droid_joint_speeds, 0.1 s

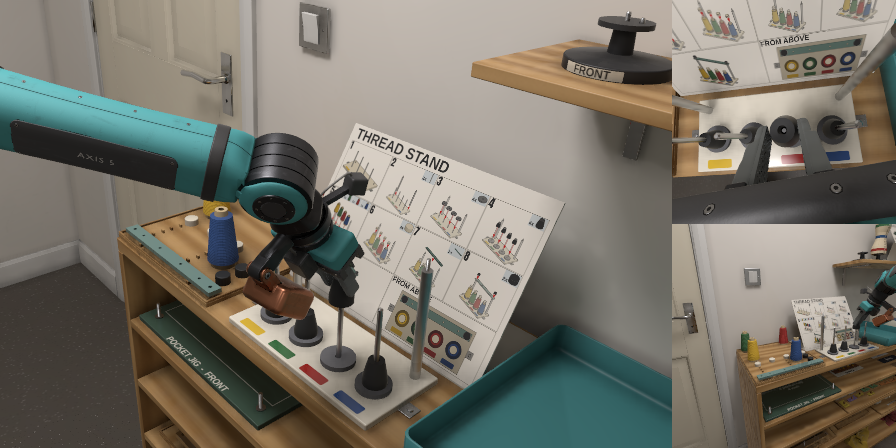R joints 56 -6 111 27 55 122, 469 -454 154, 52 -9 -85, -18 -98 0, 30. Camera -221 -841 648, 77 44 -46, 52 -86 4

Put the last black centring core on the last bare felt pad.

[-0.01, 0.07, 0.25, 0.12, -0.28, -0.18, 0.78]
